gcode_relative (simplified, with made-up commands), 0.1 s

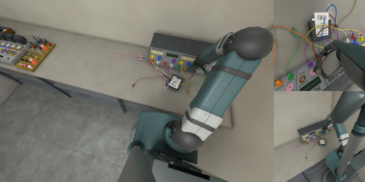R 615 -142 1052, 48 -62 -62, 1 71 -71, 2, tips 17 34 106, 19 58 108, 7 45 63. Base. Camera -2 189 1756, 40 11 -91, 26 -96 0

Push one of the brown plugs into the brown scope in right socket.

G91 G1 X6.8 Y-20.8 Z-8.6 A-0.4 B1.1 C0.6 S0.0
